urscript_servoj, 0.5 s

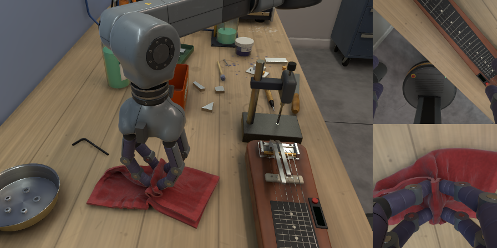R joints 58 62 -57 67 -104 89 55, 661 -489 54, 0 1 -100, -57 82 1, 5, tips 22 -11 176, 22 14 177, -22 16 177, -22 -12 176. L joints 101 20 -89 74 -82 97 -35, 616 -44 275, 0 0 -100, 0 -100 0, 151, tips 22 88 176, 22 -88 176, -22 -88 176, -22 88 176. Torso joints 612. Camera 885 -134 504, -50 -60 -62, -77 64 1
servoj([1.0165, 1.0867, -0.9910, 1.1651, -1.8160, 1.5464, 0.9670]) # right
rq_move(246) # right
set_thumb([0.022, -0.011, 0.176]) # right
set_index([0.022, 0.014, 0.177]) # right
set_middle([-0.022, 0.016, 0.177]) # right
set_ring([-0.022, -0.012, 0.176]) # right
servoj([1.7557, 0.3429, -1.5572, 1.2987, -1.4226, 1.6906, -0.6043]) # left
rq_move(0) # left
set_thumb([0.022, 0.088, 0.176]) # left
set_index([0.022, -0.088, 0.176]) # left
set_middle([-0.022, -0.088, 0.176]) # left
set_ring([-0.022, 0.088, 0.176]) # left
set_torso([0.612])

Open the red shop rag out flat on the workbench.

servoj([1.0901, 1.1088, -0.9684, 1.1444, -1.8007, 1.6576, 0.8294]) # right
rq_move(255) # right
set_thumb([0.022, -0.002, 0.173]) # right
set_index([0.022, 0.001, 0.172]) # right
set_middle([-0.022, 0.003, 0.172]) # right
set_ring([-0.022, 0.000, 0.172]) # right
